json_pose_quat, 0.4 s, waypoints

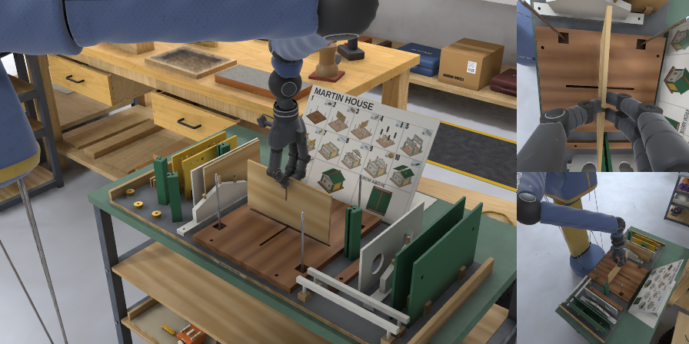R 731 -258 176, 6 3 -100, 99 8 6, 0, tips 0 -11 176, 15 10 178, -15 10 178. Base. Camera -245 -1243 968, 58 65 -49, 73 -68 -3
{"arm": {"position": [0.731, -0.258, 0.176], "rotation": [0.009, 0.677, 0.736, 0.031], "gripper": 0.000, "thumb": [0.000, -0.011, 0.176], "index": [0.015, 0.010, 0.178], "middle": [-0.015, 0.010, 0.178]}, "base": [0.000, 0.000, 0.000]}

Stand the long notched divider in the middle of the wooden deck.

{"arm": {"position": [0.733, -0.259, 0.167], "rotation": [0.015, 0.676, 0.735, 0.037], "thumb": [0.000, 0.018, 0.158], "index": [0.015, -0.013, 0.166], "middle": [-0.015, -0.013, 0.166]}}
